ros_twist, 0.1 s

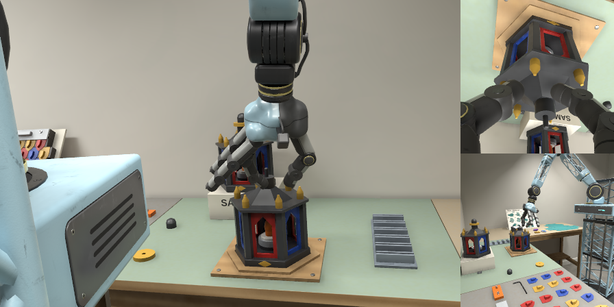R 630 -223 198, 35 6 -93, -9 100 3, 29, tips 0 -27 176, 30 123 158, 0 25 178, -30 119 162. Camera -205 -253 423, 97 13 -20, 12 -99 -8

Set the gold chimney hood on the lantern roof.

twist: {linear: {x: 0.000, y: 0.000, z: 0.000}, angular: {x: 0.00, y: 0.00, z: 0.00}}
gripper: {position: 0.032}
thumb: {thumb_x: 0.000, thumb_y: 0.000, thumb_z: 0.000}
index: {index_x: 0.000, index_y: 0.000, index_z: 0.000}
middle: {middle_x: 0.000, middle_y: 0.000, middle_z: 0.000}
ring: {ring_x: 0.000, ring_y: 0.000, ring_z: 0.000}
